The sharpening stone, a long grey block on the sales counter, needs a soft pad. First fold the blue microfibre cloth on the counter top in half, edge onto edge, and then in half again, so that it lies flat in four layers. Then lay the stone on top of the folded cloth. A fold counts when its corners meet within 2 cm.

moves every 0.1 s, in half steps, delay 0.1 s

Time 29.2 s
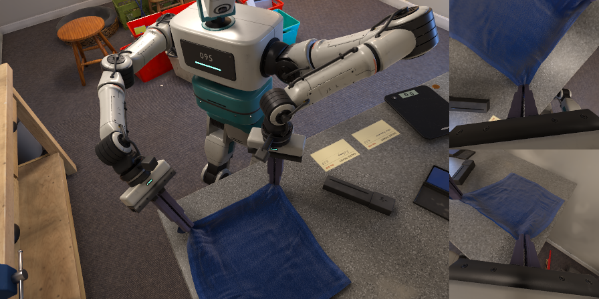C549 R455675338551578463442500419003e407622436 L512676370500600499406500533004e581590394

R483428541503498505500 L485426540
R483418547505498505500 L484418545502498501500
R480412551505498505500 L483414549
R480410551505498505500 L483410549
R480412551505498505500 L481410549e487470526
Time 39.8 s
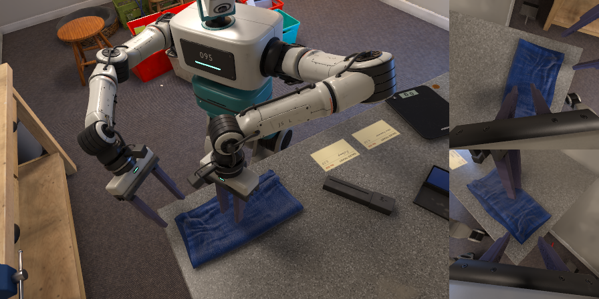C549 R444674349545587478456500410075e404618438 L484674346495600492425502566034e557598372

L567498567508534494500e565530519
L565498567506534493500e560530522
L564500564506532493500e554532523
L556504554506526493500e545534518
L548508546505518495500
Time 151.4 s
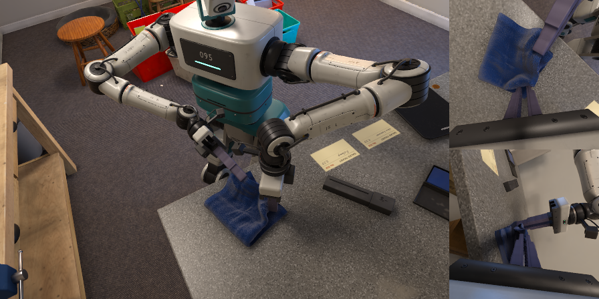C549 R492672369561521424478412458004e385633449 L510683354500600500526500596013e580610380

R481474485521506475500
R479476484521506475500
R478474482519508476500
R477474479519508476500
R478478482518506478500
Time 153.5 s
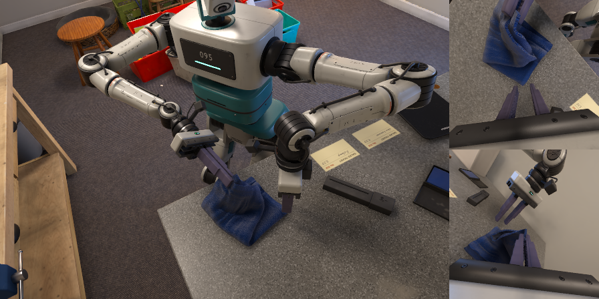C549 R484659358561522424445443439004e383629450 L518677352500600500517500598032e587616384

R527504470492500498500 L526478488501492498500
R515504481 L516486494501494498500
R505500495498500499500
hold
hold
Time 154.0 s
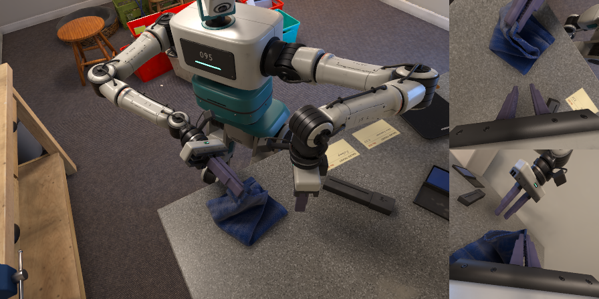C549 R491660351562517423445440442004e389635446 L525671349500600500509500600032e589618386

L500500500
L500500500500500500518
L496500507499488502500
L493500517501474502500
R501500498 L492500523501466502500
L490500522501464504500
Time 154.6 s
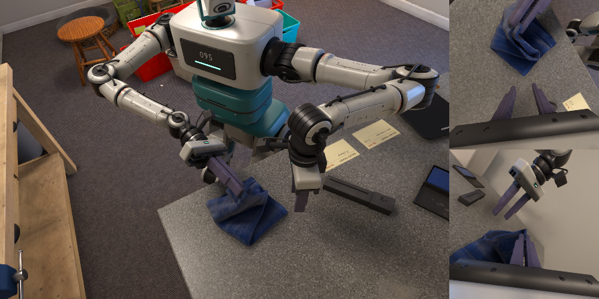C549 R491660351562517423445440442004e389635446 L524672351499600501499499600050e589618386

L490500522501464504500
L492500523503466503500
L492500523503466503500
L491500520501464504500
L491500520501464504500
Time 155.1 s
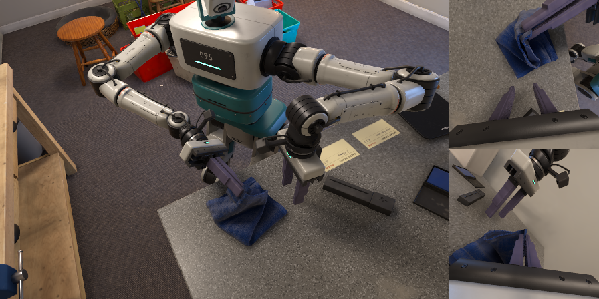C549 R491660351562517423445440442004e389635446 L522672357496600501465498594050e591621387

L491500520503466503500
L491500520503466503500
L489502518501464502500
L487504517503464503500
L483504518503466505500
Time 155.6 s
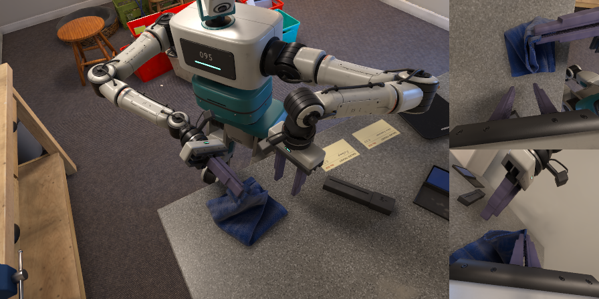C549 R491660351562517423445440442004e389635446 L519672362493600500435495576050e592624388

L479506517503466505500
L477510517505466505500
L475512516505466505500
L476510514505466503500
L477510510505464503500
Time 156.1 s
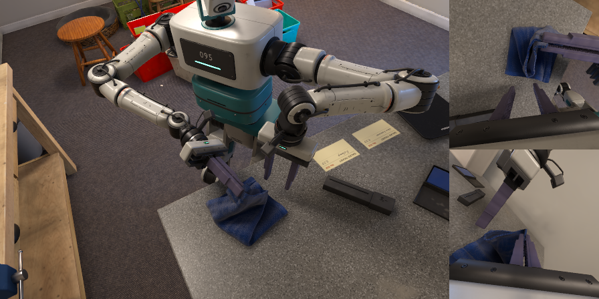C549 R491660351562517423445440442004e389635446 L513674367488599500414490550050e591623388

L478512506505466505500
L480514499503472505500e495500495
L482516491503482503500
L486518484501490502500
L490518477
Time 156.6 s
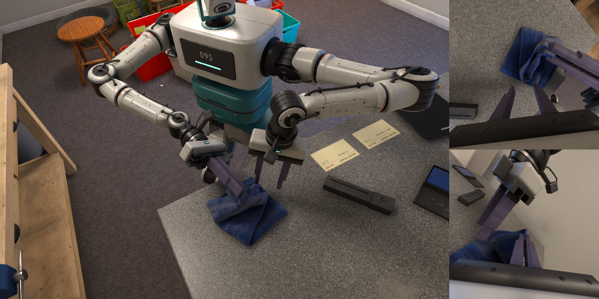C549 R491660351562517423445440442004e389635446 L508677368485599500404486525050e589620386

L492518475
L493518473
L496512482
hold
hold
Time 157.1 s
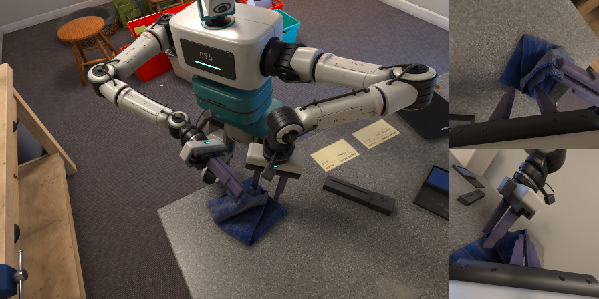C549 R491660351562517423445440442004e389635446 L505682362484599500404485522050e587617384

hold
L500500500500500500460
L500500500500500500460
L500500500500500500460
L500500500500500500465
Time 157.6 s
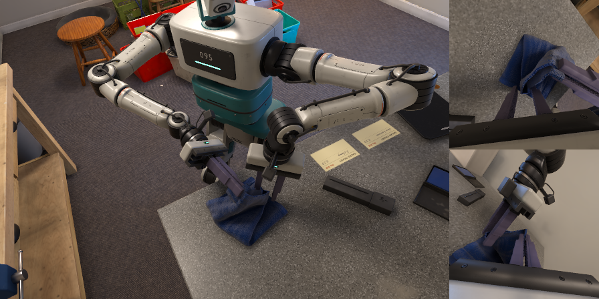C549 R491660351562517423445440442004e389635446 L505682362484599500404485523025e587617384

hold
hold
hold
hold
R499500502 L500500500500502500500
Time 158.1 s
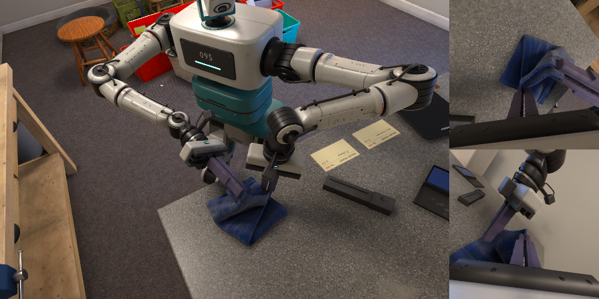C549 R491660351562517423445440442004e389635446 L505682362484599500404485523005e587617384

R503504505497500505500 L507498496499512498500
R508510510491498512500 L517498490498526493500
R510514515490498514500 L523498485498532491500
R510518515490498514500 L523498483496534493500
R510516515490496516500e502506499 L523498483496534493500
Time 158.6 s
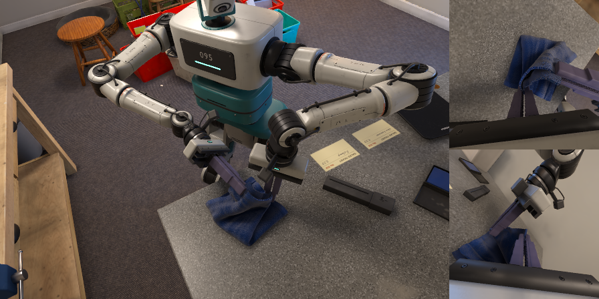C549 R492662353561518423451432446004e389635445 L509682359489599501409489541005e587616384

R510516515490496516500 L521498483496534493500
R510518517487496517500 L520500480496534491500
R511520520486494521500 L520502478496534493500
R509520519486494523500 L521504477498534493500
R509520519483494525500 L521504477498534493500
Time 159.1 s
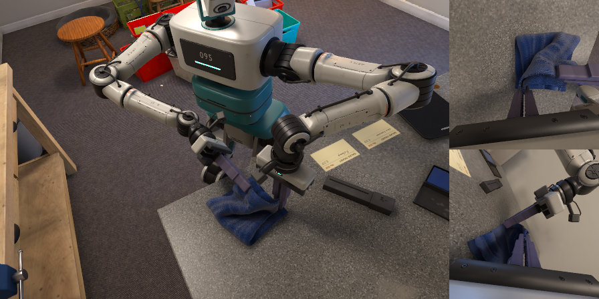C549 R495667358561519423467418453004e390636445 L514682354496600500427497568005e586615384

R510522517484494523500 L521506477498532493500
R508520517487494519500 L518506478497530495500
R505512512493496513500 L512504485499520498500
hold
R500500500499500502500
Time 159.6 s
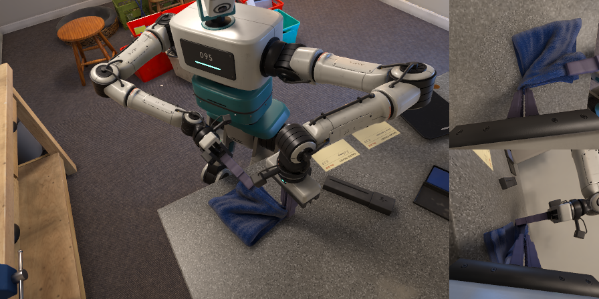C549 R497672362562521424483409461004e391634444 L519683349500600500446500584005e586615383

R498500499
R498500501 L500500500499500498500
R498504506497500505500 L500500500488500491500e493498494
R497508510491498510500 L501502498477500484500
R498512514488496513500 L501504498472498480500
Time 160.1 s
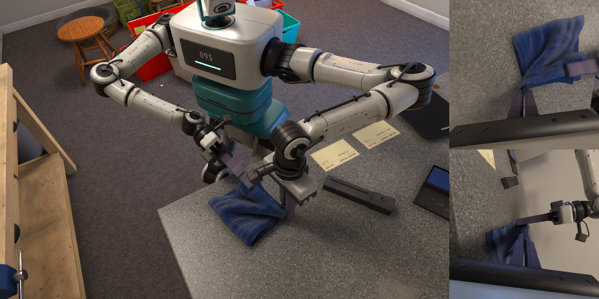C549 R497673363561521424486408463004e392633444 L519683349505600494446508584005e585615383

R498512514490496514500 L501504498470498480500
R498510514490496514500 L501504498468500479500
R500512515490496514500 L501502498472500480511
R500508508492498508500 L501500498483498487500
R499502504497498503500 L501500498493498496500
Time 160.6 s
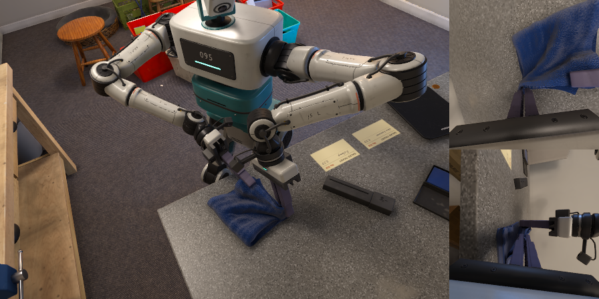C549 R497676366561521424498404473004e392632443 L519684348523592468451539578005e577605379

hold
L502502501
R498502501 L507500506
R497504505 L513498512
R497504512 L520496518
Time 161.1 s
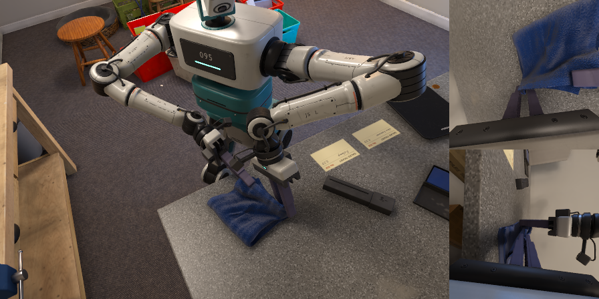C549 R497676367562521424499404473004e391632444 L519684349523591467451540577016e576605379

R496504515 L523496521
R496506515497500505500 L524492519
R496508514494498509500 L525486517
R497508512491498510500 L523478514511502505500
R495510511494498509500 L515470512522506512500
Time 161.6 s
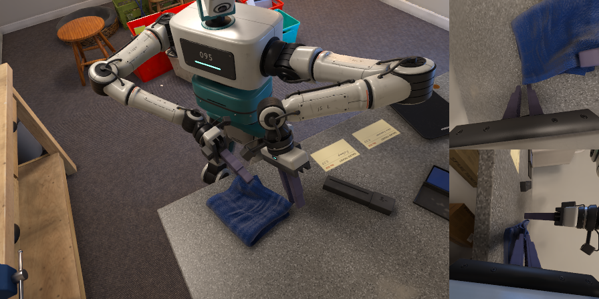C549 R496678370561521424502403475004e390632445 L526682354523591467451541577016e584611383

R497512510495498511500 L499464512527508515500
R498512506495498511500 L484460512527510513500
R498510506496498507500 L471460507526510513500
R498506506 L465464501523508514500
R499504504 L475478500514504510500
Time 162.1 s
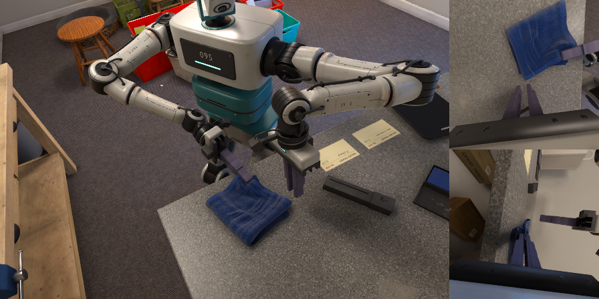C549 R495681373561522424511403481004e390631444 L523671357507599491454512588016e589616387

L492494500
hold
hold
L500508494502486501539
L499512489501472502500
L499514489501466502500
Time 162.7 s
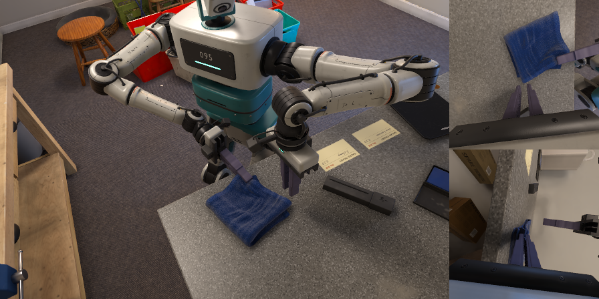C549 R495681373561522424511403481004e390632445 L521670356504600495451506587016e587613386

L499514489503466503500
L499514489503466505500
L499514489503466505500
L499514487503466503500
L499512489501470502500
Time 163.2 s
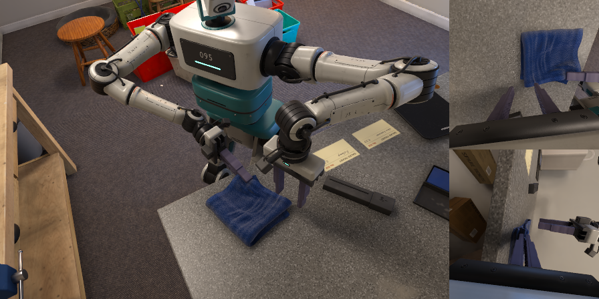C549 R495681373561522424511403481004e390632445 L520674353501600499425502566055e587613385

L500508494499482502500
hold
hold
hold
L498500499502516501515
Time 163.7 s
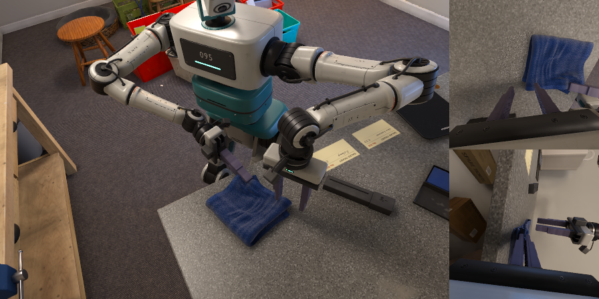C549 R495681373561522424511403481004e390632445 L520675352500600500416500555055e587614385

L498500499502532501500
L498500499500536500500
L498500499500536500500e495506495
L498502499500536500500
L498502499502536501500
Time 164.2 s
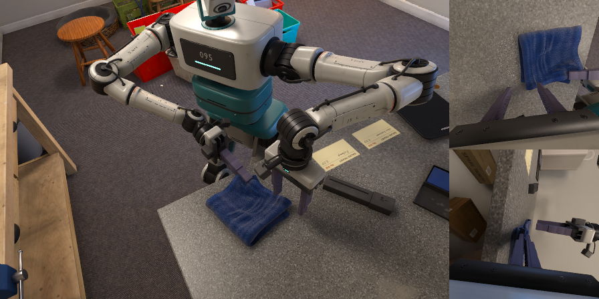C549 R495681373561522424511403481004e390632445 L520675351500600501433500574070e586614385

L496500499502536501500
L496500499500536500500
L498502499500536500500
L498502499500536500500
L498502499500534500500
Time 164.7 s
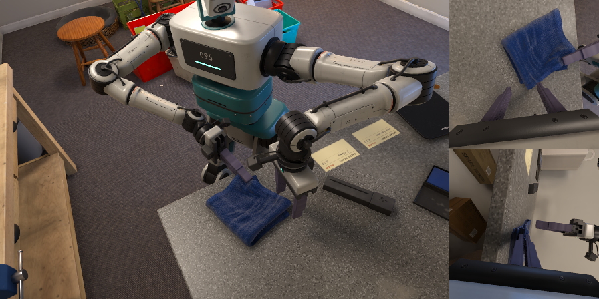C549 R495681373561522424511403481004e390632445 L519676351500600502467499594070e586613384

L498502499502534501500
L498502499502536501500
L498500499500536500500
L498500499500536500500
L498502499502536501500
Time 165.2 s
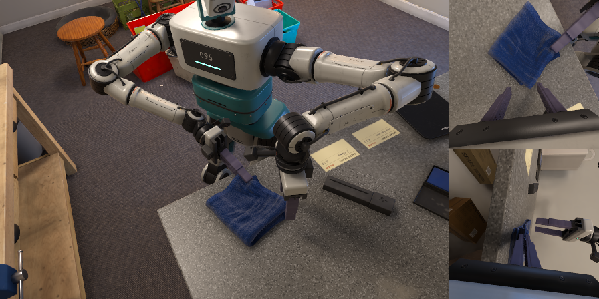C549 R495681373561522424511403481004e390632445 L518676351501600502501498600070e585612384

L499502498502534501500
L501502498500534500500
L500502500500536500500
L498504499500536500500
L498504499500536500500
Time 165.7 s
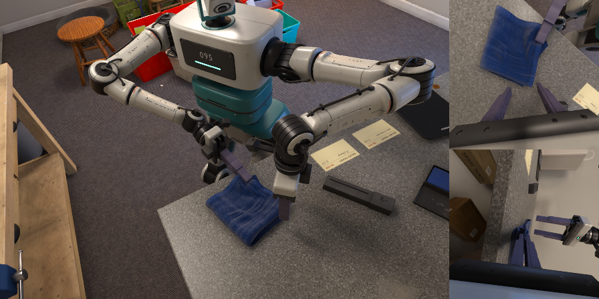C549 R495681373561522424511403481004e390632445 L518677351502600503535497594070e584611383

L498504499502534501500
L498510499502526501500
L498518499500518500500
L498528499
L500534500500502500500
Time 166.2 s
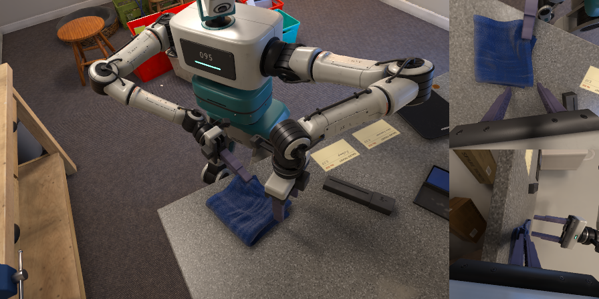C549 R495681373561522424511403481004e390632445 L518680350503600503557496582070e583611382

L501532498
L500528500
L500518500e506514500
hold
hold
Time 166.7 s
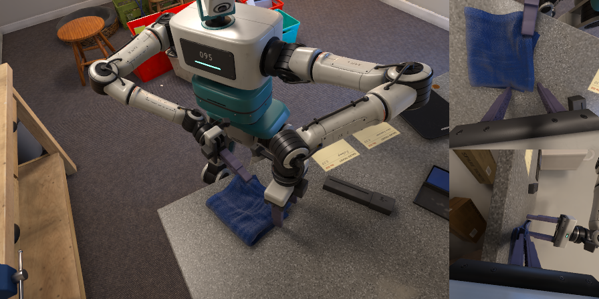C549 R495681373561522424511403481004e390632445 L517687350502600503558497582070e583614382

hold
hold
L500504500500500500495
L499504498501500498490
L497502495
L497502495502500501487
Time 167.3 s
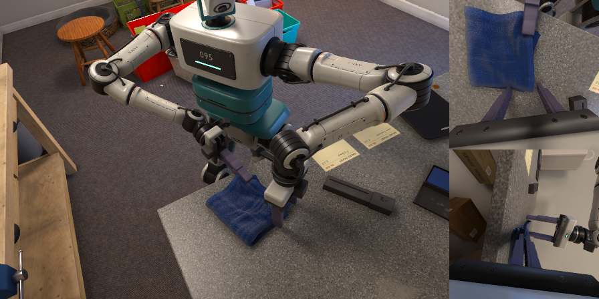C549 R495681373561522424511403481004e390632445 L517687350502600502558497582060e583614381

L497502495
L499502496501500498494
L497504495501500498500
L497504495500498500497
L497502495
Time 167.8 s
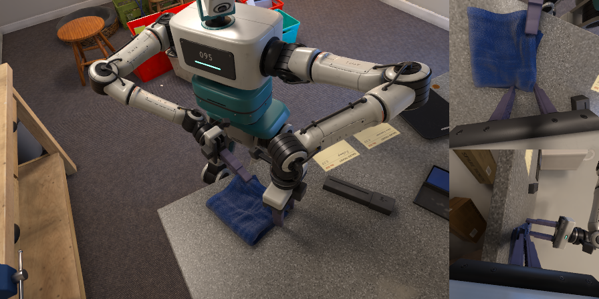C549 R495681373561522424511403481004e390632445 L516687349502600503558497582046e582613381

L499502496501500498500
hold
hold
hold
L499502498500500500495
L497502495499500502500
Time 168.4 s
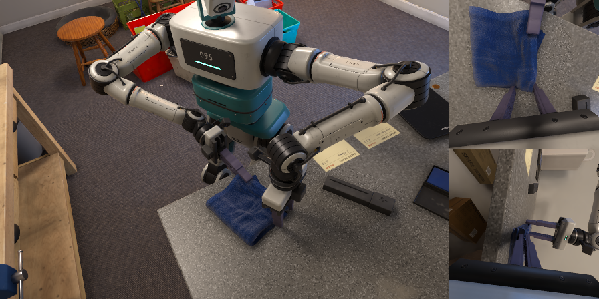C549 R495681373561522424511403481004e390632445 L516687348502600503558496582046e581612380

L499500496490500506495
L501498498482498512500
L502496501479496515500
L502494499477492515500
L501496498481484509500
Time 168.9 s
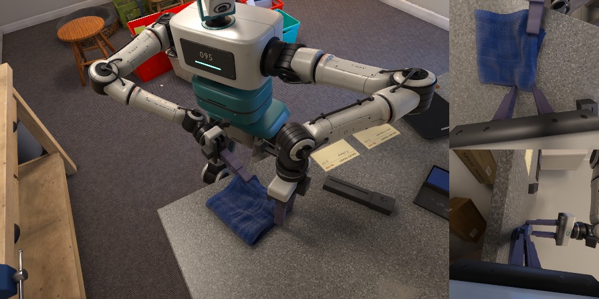C549 R495681373561522424511403481004e390632445 L516686347493599489555513582041e588620385

L502498499488476507500
L504498499495470503500
L507500498500468500500
L505500497502470499500
L505502497507472498500
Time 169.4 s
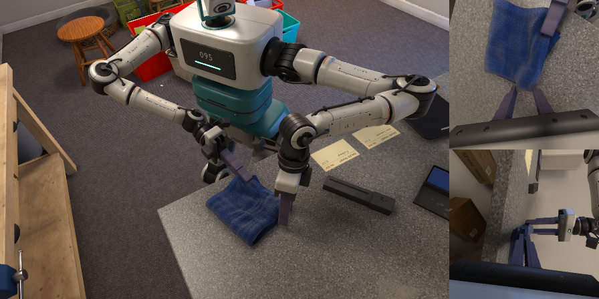C549 R495681373561522424511403481004e390632445 L517686347493598479532522592041e592627388

L502502499505482497500
L500500500
hold
hold
L499496502499508502507
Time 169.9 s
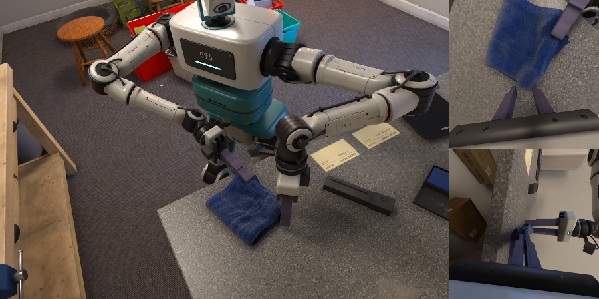C549 R495681373561522424511403481004e390632445 L517686347496598481522519596041e590623386

L499490502502516501514
L498484501502524499500
L494478498502530499509
L490478499504534499500
L487482501505534497500
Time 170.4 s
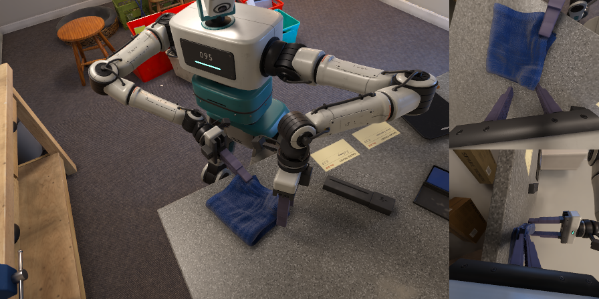C549 R495681373561522424511403481004e390632445 L516682347493599484542517589060e590623386

L487486503505534497500
L489490503507536496496
L488494505508536494500
L486498505505534495492e481480487
L488500505505532495500
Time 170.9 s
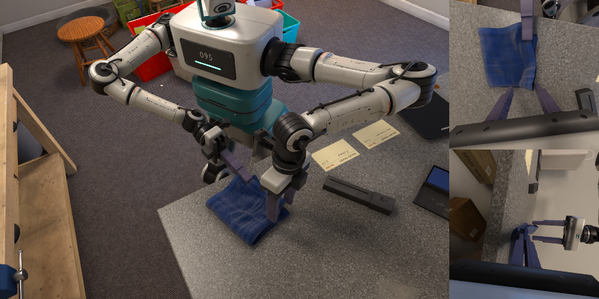C549 R495681373561522424511403481004e390632445 L513679348493600493570510571052e586615384

L493502504506530493500
L496502501503518497500
L498500499500506500500
hold
hold
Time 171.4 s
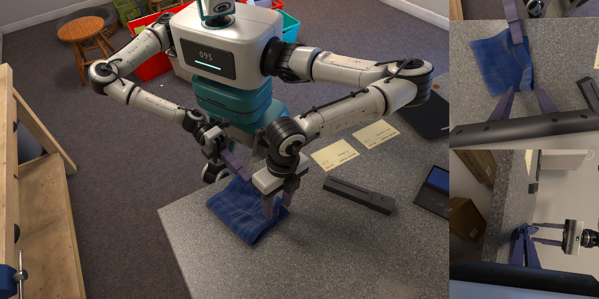C549 R495681373561522424511403481004e390632445 L511679348496600497582505557053e582611382

L497508497497500503503
L493516494496500507500
L496520493496500507500
L495518495494500507500
L497518497
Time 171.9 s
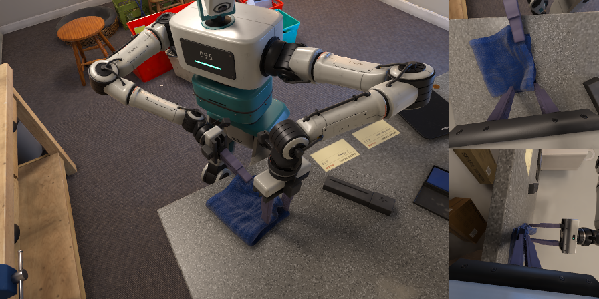C549 R495681373561522424511403480004e390632445 L510682347492600495582510557054e584614382

L500518500497500503500
L500516500
L500512500
hold
hold
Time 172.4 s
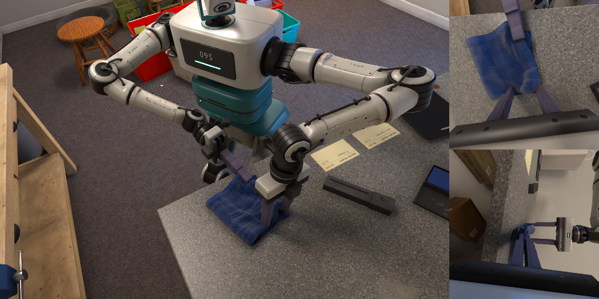C549 R495681373561522424511403481004e390632445 L510686347489599492581514556056e586617383

hold
L499502498502498499506
L497502495502496499512
L495502495501494498500
L495502495501494498518
L495502495502496499500
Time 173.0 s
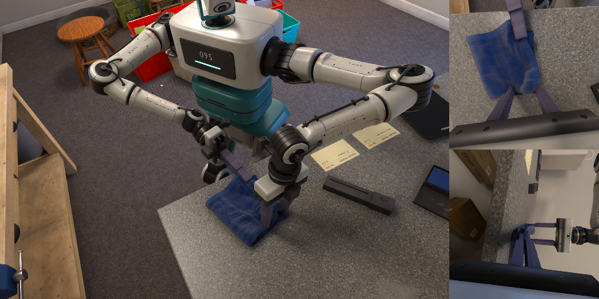C549 R495681373561522424511403481004e390632445 L509686346490599493580512559056e584615382

L495502495502496499507
L495502495501496498500
L495502495501496498500
hold
hold
